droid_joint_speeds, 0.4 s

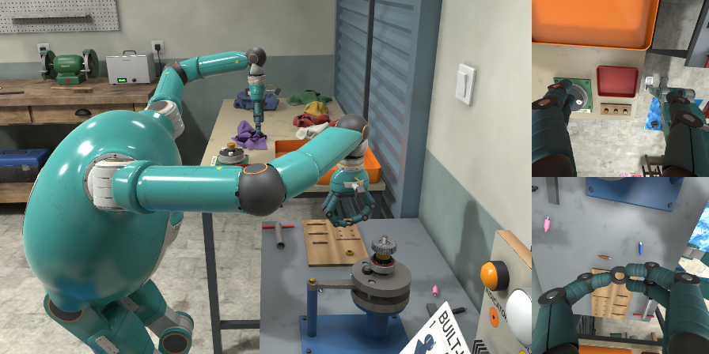R joints 112 54 -69 81 -85 97 41, 579 -145 186, 0 1 -100, -98 -20 -1, 17, tips 0 -20 129, 12 14 130, -12 14 130. L joints 125 122 -87 109 -72 100 -75, 362 499 252, 1 -1 -100, 0 -100 1, 126, tips 0 75 145, 12 -74 147, -12 -74 147. Torso joints 397. Base. Camera 392 -1140 726, -1 92 -38, 100 0 -2

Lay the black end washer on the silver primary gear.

[0.09, 0.41, 0.12, -0.10, 0.11, 0.26, -0.38, 0.98, 0.000, 0.000, 0.000, 0.000, 0.000, 0.000, 0.000, 0.000, 0.000, 0.00, 0.00, 0.00, 0.00, 0.00, 0.00, 0.00, 0.00, 0.000, 0.000, 0.000, 0.000, 0.000, 0.000, 0.000, 0.000, 0.000, 0.000, 0.000, 0.000, 0.000]
